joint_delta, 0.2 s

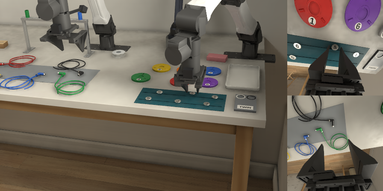R joints 0 26 72 83 89 2, 397 -294 122, -3 1 -100, 2 100 1, 75. L joints 22 44 67 70 90 22, 430 132 18, -3 1 -100, 1 100 1, 32. Camera 1526 290 570, -85 -25 -46, -26 96 -4

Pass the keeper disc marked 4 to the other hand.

L500492517483499503500
